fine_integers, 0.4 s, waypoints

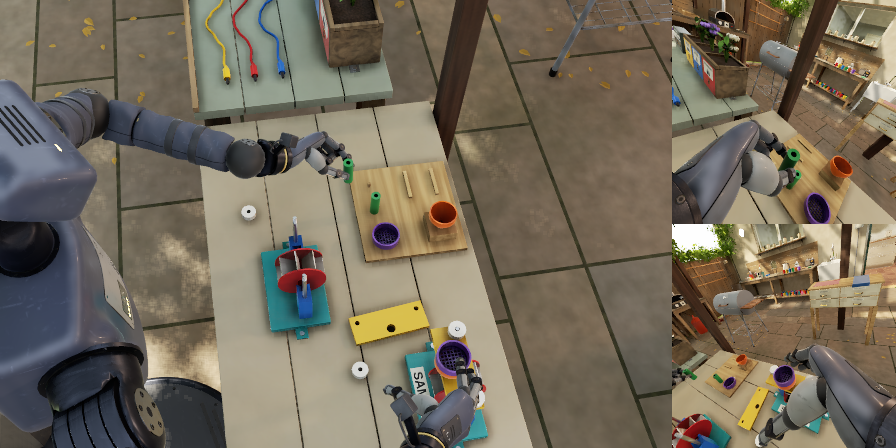R 500 -262 303, 7 76 -64, 100 -9 0, 96, tips 15 -12 123, 21 106 124, 4 106 125, -13 107 122, -28 104 102. L 596 230 159, 61 -53 -59, -66 -75 0, 4, tips 16 -34 124, 18 -62 126, 6 -45 63, -10 -43 56, -22 -42 51. Base. Camera 189 -553 1403, 23 46 -86, 91 -41 2
49982,-26208,30346,-17882,-16380,-8356,9600,1496,-1205,12306,2111,10566,12423,396,10634,12532,-1253,10670,12162,-2814,10437,10222,59581,23032,15855,23883,-8968,12100,398,1596,-3423,12402,1753,-6167,12555,635,-4474,6307,-1003,-4312,5585,-2179,-4156,5124,0,0,0

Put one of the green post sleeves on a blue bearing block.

49986,-26230,30298,-17888,-16377,-8355,9600,1492,-1201,12307,2112,10562,12425,393,10631,12533,-1256,10666,12164,-2815,10434,10224,46592,16786,22960,21861,-11604,11139,0,1885,-5433,11625,1933,-4151,11746,635,-4477,6299,-1034,-4256,5597,-2110,-4070,5207,20,0,0
